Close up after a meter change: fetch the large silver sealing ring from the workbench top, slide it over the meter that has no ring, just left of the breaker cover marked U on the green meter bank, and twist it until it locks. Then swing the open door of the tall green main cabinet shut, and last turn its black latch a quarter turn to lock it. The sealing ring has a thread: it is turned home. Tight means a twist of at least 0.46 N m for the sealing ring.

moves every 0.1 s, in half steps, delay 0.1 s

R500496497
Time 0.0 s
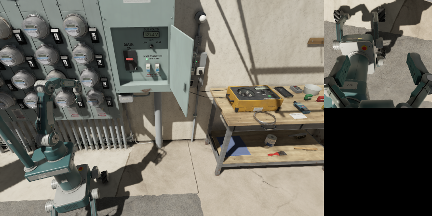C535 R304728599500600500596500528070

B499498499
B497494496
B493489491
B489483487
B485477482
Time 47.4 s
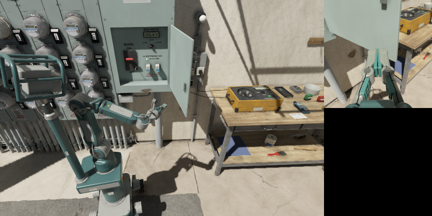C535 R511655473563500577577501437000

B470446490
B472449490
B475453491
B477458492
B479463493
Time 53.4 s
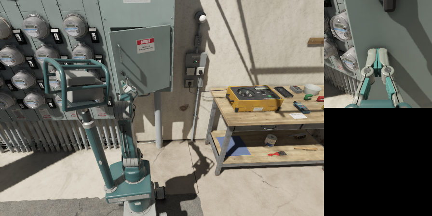C535 R416655567451493587587499550000

R451496611496528498500
R460498603496528498500
R469498595497526500500
R477498585497524500500
R481498578497524500500
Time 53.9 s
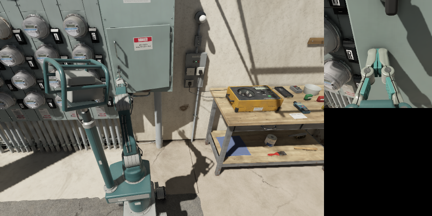C535 R405655595472496596596499528000

R486496571497522500500
R489496566497520500500
R494498559497520500500
R496498549497516500500
R498498537499512501500
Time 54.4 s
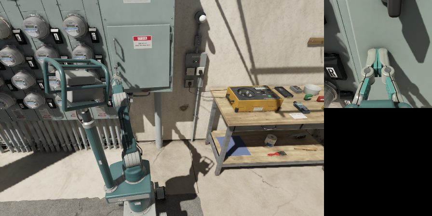C535 R401655612491499600600499509000

hold
R503496503500502500500
R503494497
hold
R503498497
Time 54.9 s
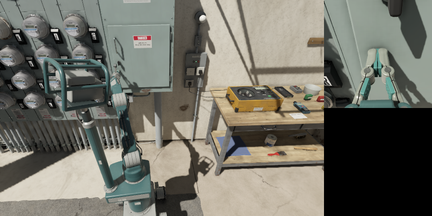C535 R400655616495500600600500505000

R503496489500500500510
R503494468
R506484447500500500529
R512466436
R518446442500502500535
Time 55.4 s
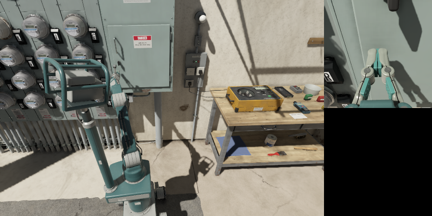C535 R401654608495500600600499505000

R521428460
R520426480
R519436494
R513458499
hold
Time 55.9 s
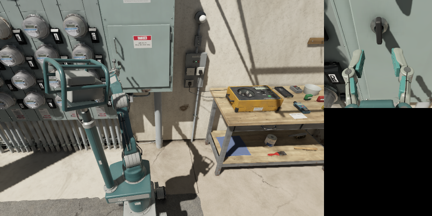C535 R405637602495500600600499505035

hold
R501496499
hold
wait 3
R507496496
R509496495
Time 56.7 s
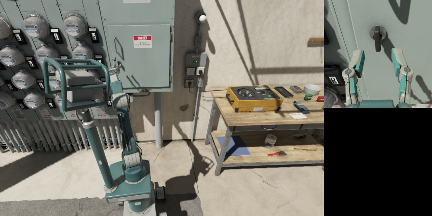C535 R405636602496500600600499504035

hold
hold
R503496500
R501496513500500503500
R497496527
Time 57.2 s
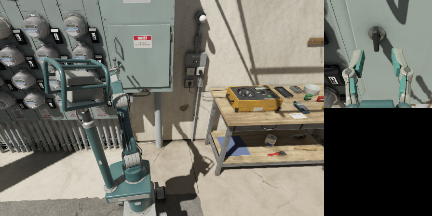C535 R406636603496500600600500504035

R495498534
R498496534
R501496528
R503496524
R504496513
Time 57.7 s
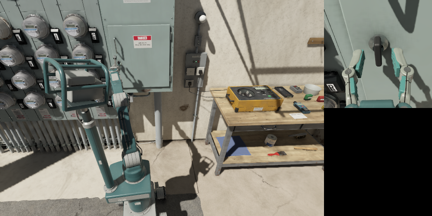C535 R405636611496500600600500504035

R503496503
hold
R503496497500500500465
hold
R503496497
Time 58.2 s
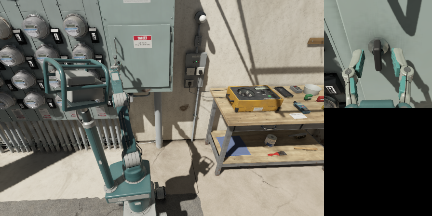C535 R405636612496500600600500504028

hold
hold
hold
R503496497500500503500
R501496499501502516500
R501496499499502535500
